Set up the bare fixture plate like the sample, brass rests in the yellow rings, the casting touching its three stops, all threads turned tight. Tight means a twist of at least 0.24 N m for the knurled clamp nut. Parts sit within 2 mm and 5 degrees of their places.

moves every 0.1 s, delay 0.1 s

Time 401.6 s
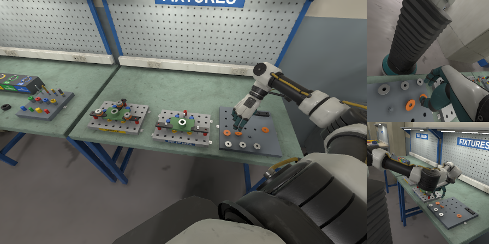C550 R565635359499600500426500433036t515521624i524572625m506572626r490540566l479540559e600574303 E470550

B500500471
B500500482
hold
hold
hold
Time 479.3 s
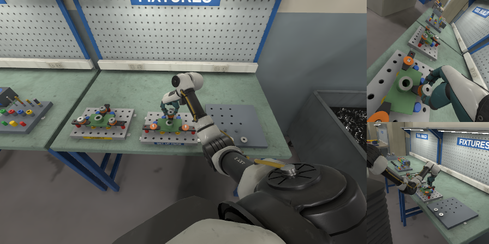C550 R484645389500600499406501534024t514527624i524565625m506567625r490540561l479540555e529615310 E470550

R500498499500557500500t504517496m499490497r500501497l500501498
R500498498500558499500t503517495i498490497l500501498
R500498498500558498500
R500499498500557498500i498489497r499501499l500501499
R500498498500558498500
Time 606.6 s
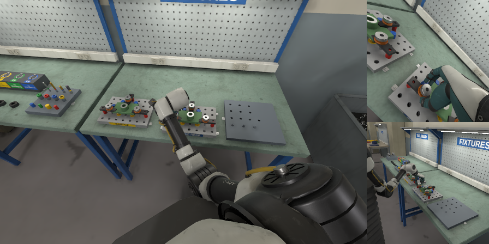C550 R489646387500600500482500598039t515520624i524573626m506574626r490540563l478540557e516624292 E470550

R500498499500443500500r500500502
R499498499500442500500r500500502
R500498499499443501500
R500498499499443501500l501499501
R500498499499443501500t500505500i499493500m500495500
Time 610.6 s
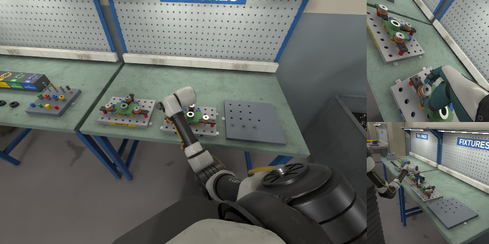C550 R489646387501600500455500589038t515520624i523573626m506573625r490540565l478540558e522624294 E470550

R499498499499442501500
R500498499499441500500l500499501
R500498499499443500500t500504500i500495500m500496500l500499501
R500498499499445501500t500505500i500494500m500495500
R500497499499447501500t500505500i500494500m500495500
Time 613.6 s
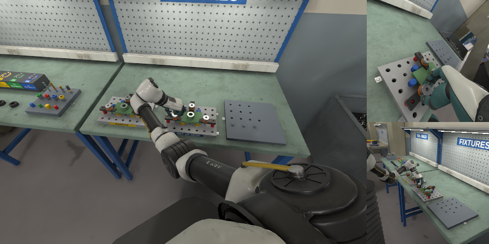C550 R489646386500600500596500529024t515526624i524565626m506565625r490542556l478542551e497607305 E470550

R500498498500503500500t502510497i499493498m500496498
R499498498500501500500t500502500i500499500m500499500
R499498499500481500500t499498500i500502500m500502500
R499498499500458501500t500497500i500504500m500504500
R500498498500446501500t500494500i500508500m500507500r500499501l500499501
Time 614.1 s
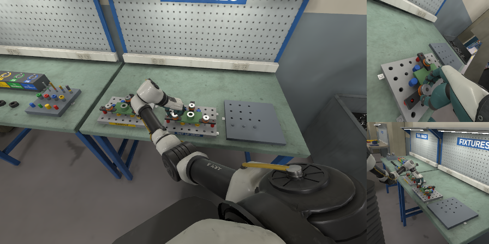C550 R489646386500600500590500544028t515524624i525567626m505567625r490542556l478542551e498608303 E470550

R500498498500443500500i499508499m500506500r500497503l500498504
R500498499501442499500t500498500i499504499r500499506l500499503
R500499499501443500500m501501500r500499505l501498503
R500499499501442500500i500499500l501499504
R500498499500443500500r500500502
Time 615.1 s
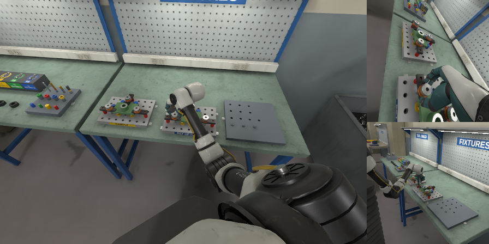C550 R489646386501600501421500561038t515520624i524573625m507573625r490540565l479539559e531622299 E470550

R500498499499443500500t500505500i500496500m500495500
R500498499499445500500
R499497499499448501500i500496500m500495500
R499497498499461501500t500504500i500496500m500495500
R500497497500479500500t499504500i500496500m500495500
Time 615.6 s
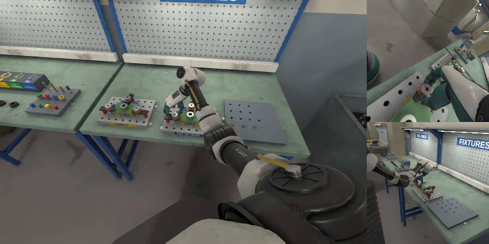C550 R489646386500600500405500470029t516524624i524569625m507568625r490540566l479539560e529606319 E470550

R501497497500492500500t499500500i500496500m500495500
R501498498500499500500i500496501m500500499
R501498499500516499500t500507499i500499500m500497499
R501499499500535499500t501514497i499498499m500494498r500501498l500501498
R501499498500548500500t502520495i499494497m499491497r500500497l501500497
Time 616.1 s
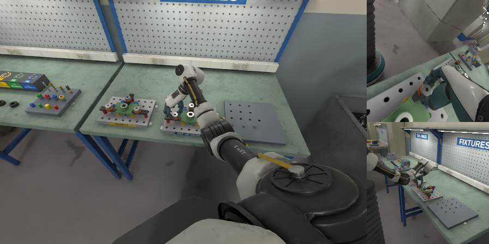C550 R489646386500600500404500473026t515525625i524566626m507566626r490540566l479539559e527604321 E470550

R500499498500554500500i498492497m499490496r500500497l501501497
R499498498500557500500t503516496r500500497l501501497
R498498498501558500500r500500497
R499498499501559500500r500500497l500500498
R499498499501558500500r500500497l500500498
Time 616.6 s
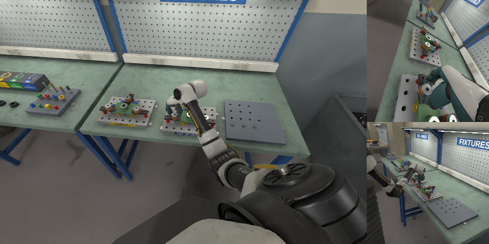C550 R489646386500600500423500564024t515527624i523566625m506566625r490540561l479540555e534620303 E470550

R499498499500558499500
R499498499500559499500t502516495r500501497l500501498
R499498499500559499500
R499498499500558499500
R499498499500558499500r499501499l500501499
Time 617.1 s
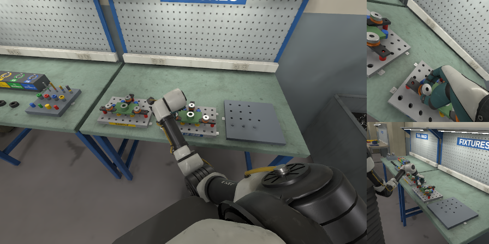C550 R489646387499600499514501599024t516527624i523566625m506566625r490541557l479541552e514624291 E470550

R499498499500558498500
R499498499500557498500
R499498499500557499500t501517495i499492498r500502499
R500497498500545499500
R500497498500524499500
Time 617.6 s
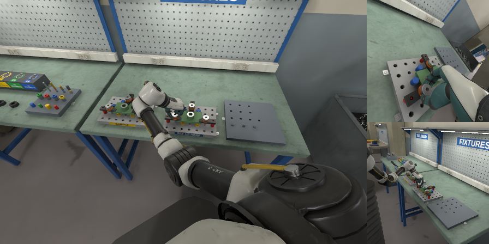C550 R489647387500600500591500541024t515527624i523566625m506565625r490543556l478542551e499611301 E470550

Rt502514497i499494499m500492498
Rt502512497i499495499m500494498
Rt502513497m500493498
Rt502511498m500494498
R500498498500503500500t500504499i500498499m500498499
R500498498500502500500t500499500i500501500m500501500
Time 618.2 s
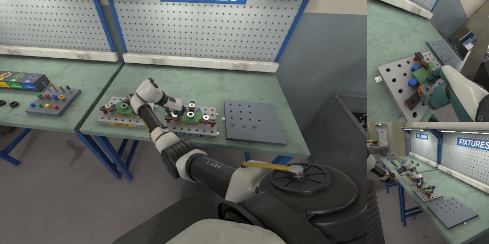C550 R489646386501600500596499530024t515526624i524566625m506566626r490543556l478542551e497607305 E470550

R499498499500485501500t500497500i500503500m500503500
R499498499500464501500t500495500i500505500m500505500
R500499498500452500500t500495500i500506500m500508500r500498503l501498502
R500498498501450500500t500497500i500504500m500506500l500499503
R500498498501449500500m500502500r500498507l501498506
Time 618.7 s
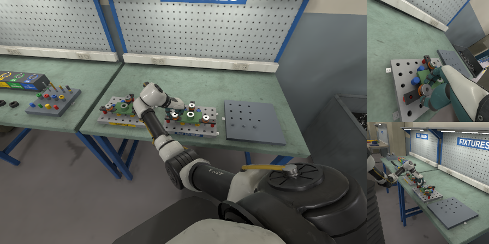C550 R489646386500600500577501563035t515521624i524571625m506571626r490543557l478541552e501615298 E470550

R500498499500449500500r500500504l500499504
R500499499500449499500r500500503l500500503
R500499499501450500500r500500502l500500502
R500499498500450500500r500500502
R500498499500453500500t500505500i500496500m500494500r500499503l501499502
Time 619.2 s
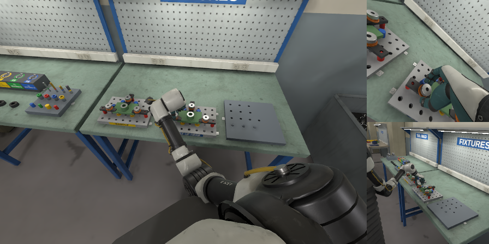C550 R489646387500600500499500600038t515520624i524573625m506574626r490541563l478540558e515624291 E470550

R499497499500466500500
R499498498500483501500t500505500i500495500m500494499
R499499498500494501500t500504500i500495500m500494499
Rt500499500m500494500
Rt500499500i500495500m501500500
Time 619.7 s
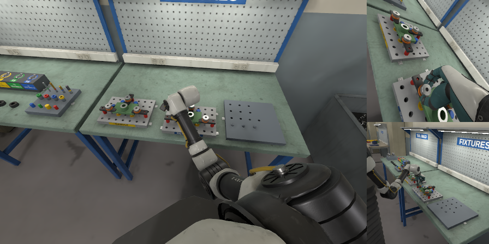C550 R489646386500600501451499587028t515525625i524567625m506567625r490540566l479539560e526624295 E470550

R500499498499503500500t501513497i499495499m500495498r500500499l500500499
R500499498499519500500t503527492i498490497m500489495r500500497l500500498
R500499498500536499500t504535486i498485494m499484492l501500497
R500499498500540499500t504533487r500500497
R499498499500534499500i497484494m499483492r500500497l501501497
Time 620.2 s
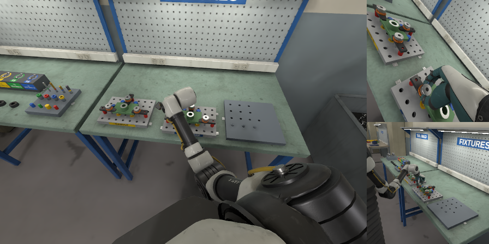C550 R489646386499600500473500596023t514527624i524565625m506566625r490540564l479539558e520625292 E470550

R500498500500530500500t507531488m500482493r500500497
R500498499500529500500t508532488r500500497l500500498
R501498499500529499500t509532487i497485495r500500497l500500498
R500498499500529499500
R500498499500530500500r500501498l500501498
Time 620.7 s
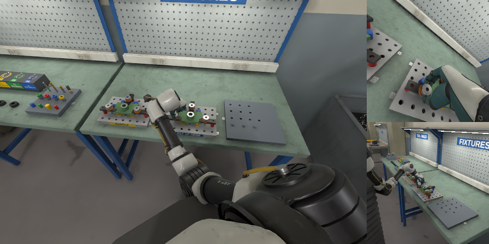C550 R489646387500600500528500596023t512528624i524565625m507566625r490540559l479539554e509622291 E470550

R500498498500530500500
R501498498500529500500t511533487m498482492
R501498498500529499500t513532487i497485495m498481492r499501499l500501499
R501498498500530500500
R501498498500530500500
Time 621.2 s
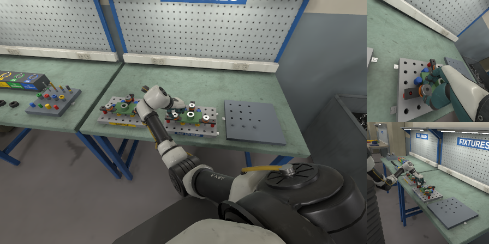C550 R489646386500600500571500570022t509528624i525564625m506566625r490541557l479541552e502616296 E470550

R501498498500530500500t515533487r500502499l500501499
R500498498500528500500
R499498500500518500500t516533486i496483494m500486493
hold
Rt519533486m500487494
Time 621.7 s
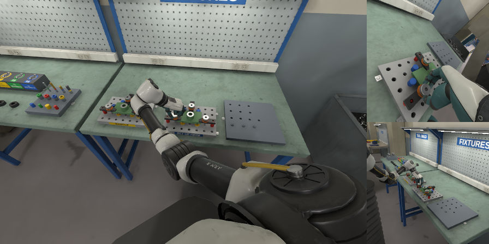C550 R489646386501600500595499531020t508529623i525565625m506562624r490543556l478542551e497607305 E470550

hold
Ri498481493m500491496
hold
hold
R497498504501503501500t509517495i498490497m500496498
R497498504501505501500t499500500i499500500m500501500
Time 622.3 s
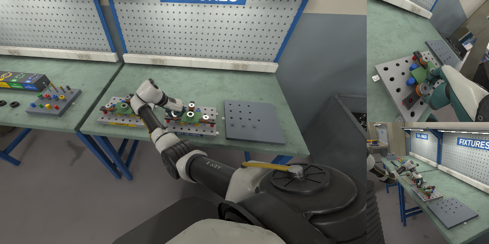C550 R490646386501600500596499529018t511529623i525566625m506559623r490543556l478542551e497607306 E470550

R497497504500504501500t500498500i499502500m500502500
R497495504t501496500i499504500m500503500
R498489503t504490500i500510500m500511501r500499502l500499501
R498481501501499501500t504498500i500503500m500504500
R500473496500494501500t504489501i500511500m500515501r500498506l501498505
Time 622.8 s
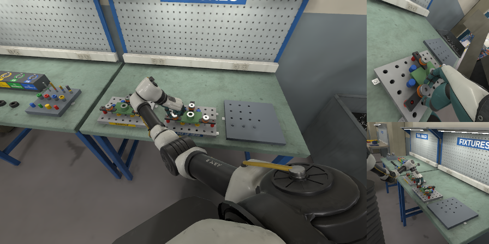C550 R489645386501600500597499524031t511523624i524571625m506567624r490543556l478542551e496605307 E470550

R502469491500488501500t502480501i500520500m500523501r500499504l501499504
R504468487500480500500t502472501i500528500m500529502l501498504
R504467484500473500500t501478499i500521499m500525500r500500502l501498503
R505467483500470500500t501486498
R505467484500470500500i500504499m500507499r500500502l500500502
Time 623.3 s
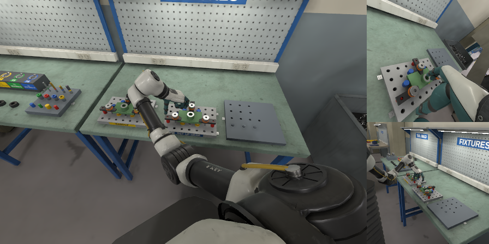C550 R491630382500600500587500549091t515494625i524602626m506599626r490541562l479539557e497611301 E470550

R505469484500472499500r500500502
R504472486500474499500i500503499r500500502
R503479489500480500500t500499500r500500502l500501501
R502485492500487500500
R501492495500493500500r500499501
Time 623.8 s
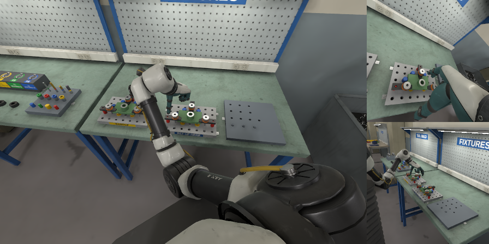C550 R493616376500600500556500583096t515488623i524606624m506606625r490541565l479539559e498615295 E470550

R500496497
hold
hold
hold
hold
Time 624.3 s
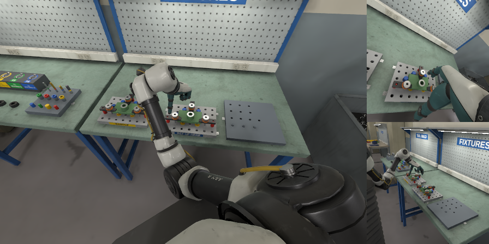C550 R493615375500600500551500586096t515488623i524606624m506606625r490540566l478539559e499616294 E470550

hold
hold
hold
hold
hold
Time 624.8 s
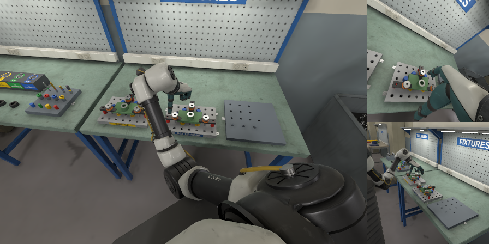C550 R493615375500600500551500586096t515488623i524606624m506606625r490540566l478539559e499616294 E470550

done
